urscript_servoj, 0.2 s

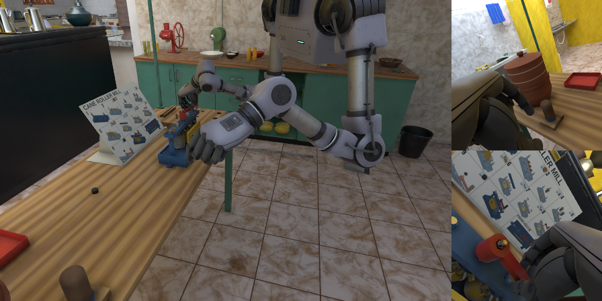R joints -9 3 118 -29 -83 24, 380 -382 196, -14 -26 -96, 85 -53 2, 12, tips 16 33 125, 22 61 125, 5 59 125, -11 54 121, -30 56 110. L joints -9 18 136 1 -71 41, 456 326 323, 38 -15 -91, -87 -40 -30, 20, tips 15 -22 124, 23 -70 126, 5 -44 74, -11 -40 66, -27 -38 60. Torso joints 562. Base. Camera 551 859 645, -24 -84 -48, -96 27 1
servoj([-0.1506, 0.0540, 2.0540, -0.5146, -1.4476, 0.4194]) # right
rq_move(223) # right
set_thumb([0.016, 0.033, 0.125]) # right
set_index([0.022, 0.061, 0.125]) # right
set_middle([0.005, 0.059, 0.125]) # right
set_ring([-0.011, 0.054, 0.121]) # right
set_little([-0.030, 0.056, 0.110]) # right
servoj([-0.1584, 0.3133, 2.3680, 0.0130, -1.2411, 0.7104]) # left
rq_move(202) # left
set_thumb([0.015, -0.022, 0.124]) # left
set_index([0.023, -0.070, 0.126]) # left
set_middle([0.005, -0.044, 0.074]) # left
set_ring([-0.011, -0.040, 0.066]) # left
set_little([-0.027, -0.038, 0.060]) # left
set_torso([0.562])
set_base([0.000, 0.000, 0.0000])

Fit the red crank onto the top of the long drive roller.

servoj([-0.1538, 0.0536, 2.0553, -0.5179, -1.4464, 0.4192]) # right
rq_move(255) # right
set_thumb([0.019, 0.064, 0.111]) # right
set_index([0.021, 0.047, 0.120]) # right
set_middle([0.005, 0.042, 0.115]) # right
set_ring([-0.011, 0.051, 0.120]) # right
servoj([-0.1585, 0.3118, 2.3683, 0.0124, -1.2412, 0.7094]) # left
rq_move(201) # left
set_thumb([0.015, -0.021, 0.124]) # left
set_index([0.023, -0.071, 0.126]) # left
set_middle([0.005, -0.044, 0.073]) # left
set_ring([-0.012, -0.040, 0.066]) # left
set_base([0.000, 0.000, -0.0001])
